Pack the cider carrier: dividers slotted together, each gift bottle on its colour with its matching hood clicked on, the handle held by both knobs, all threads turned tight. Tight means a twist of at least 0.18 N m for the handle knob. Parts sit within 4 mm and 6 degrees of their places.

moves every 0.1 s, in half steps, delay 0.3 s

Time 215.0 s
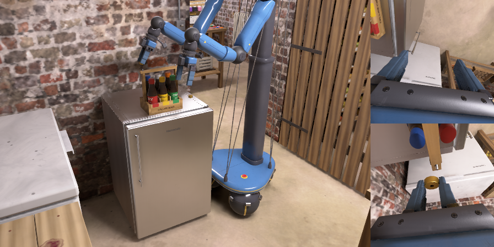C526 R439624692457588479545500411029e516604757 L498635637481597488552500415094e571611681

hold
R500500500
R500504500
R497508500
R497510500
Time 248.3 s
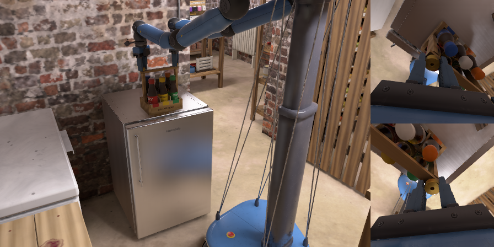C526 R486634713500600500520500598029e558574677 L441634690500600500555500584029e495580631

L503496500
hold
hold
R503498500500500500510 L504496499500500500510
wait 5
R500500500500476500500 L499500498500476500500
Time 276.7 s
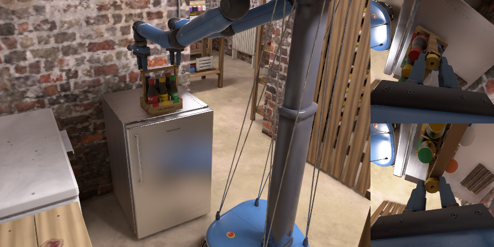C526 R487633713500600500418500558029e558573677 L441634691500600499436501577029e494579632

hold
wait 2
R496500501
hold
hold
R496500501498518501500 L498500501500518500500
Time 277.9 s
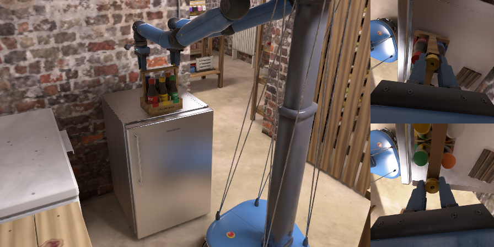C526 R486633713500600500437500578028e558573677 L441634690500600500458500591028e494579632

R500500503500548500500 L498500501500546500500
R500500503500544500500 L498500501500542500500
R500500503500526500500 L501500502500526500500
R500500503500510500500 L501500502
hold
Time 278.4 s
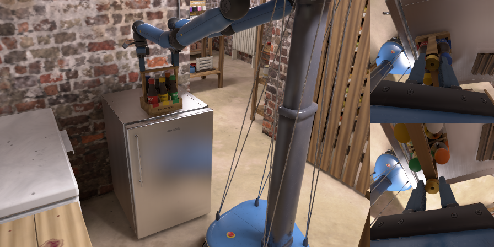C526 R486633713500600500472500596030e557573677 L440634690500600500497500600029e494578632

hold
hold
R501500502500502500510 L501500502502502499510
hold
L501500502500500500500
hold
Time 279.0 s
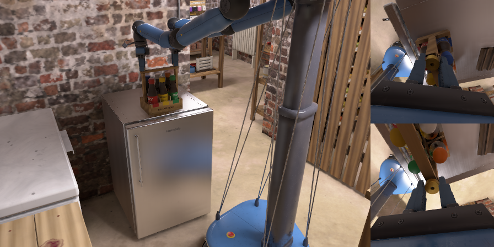C526 R486633713500600500476500597029e557572678 L441633690500600500501500600029e494579632

hold
hold
R499496498 L499494498
R499478498 L500478497
R502460499501500502521 L500460497501500502521
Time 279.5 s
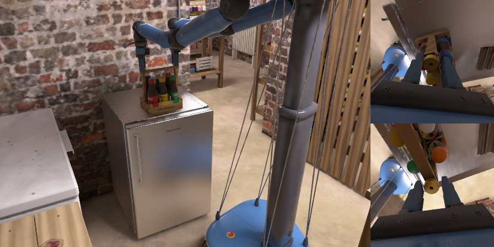C526 R486633713500600499476501597039e558573678 L441634691500600500501500600039e494579632

R509452496505500506500 L507454493506500505500
R516454491507500513500 L513454488511500509500
R523458488508500519500 L517458483514500512500
R531464485512500523500 L522464476517500517500
R536470481513500525500 L526468471521500519500
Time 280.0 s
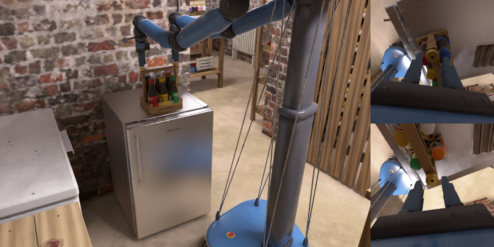C526 R487624713495600503476496597050e561580676 L442624689496600505502495600039e496584629

R535474480512498523500 L526472471521500519500
R530478483511498522500 L523478474517500517500
R522484489509500516500 L516486481514500512500
L507494493
hold
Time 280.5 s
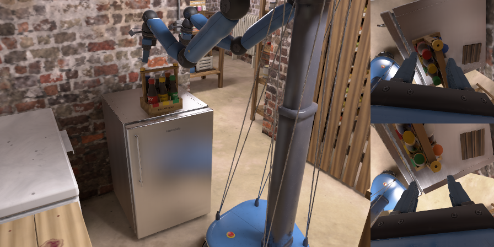C526 R496615708472595514478480596060e574600669 L448615682479595523504477597060e506602619

hold
hold
hold
R503498498
R505498496 L500498497
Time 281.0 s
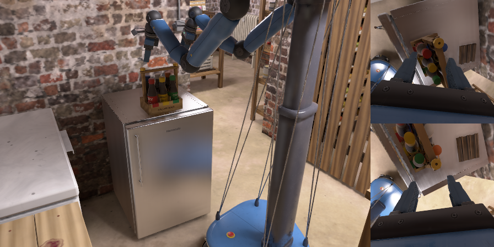C526 R497615708470594516479477595060e576601668 L449615681477594526504475597060e507603617

R505498496
hold
hold
hold
hold
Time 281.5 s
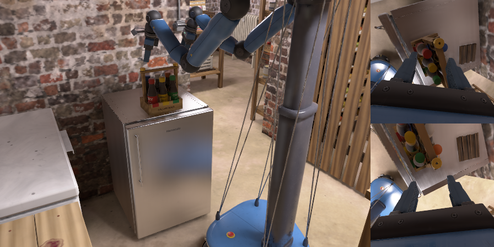C526 R498614707470594516479477595060e576602668 L449615681477594526504475597060e507603617

hold
hold
hold
hold
hold
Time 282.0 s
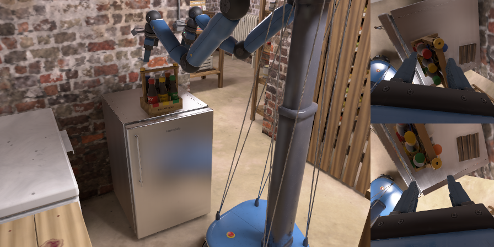C526 R498614707470594516479477595060e576602668 L449615681477594526504475597060e507603617

hold
hold
hold
hold
hold
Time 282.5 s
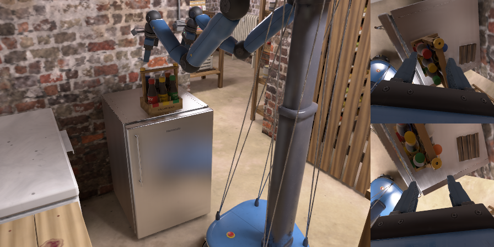C526 R498614707470594516479477595060e576602668 L449615681477594526504475597060e507603617

done
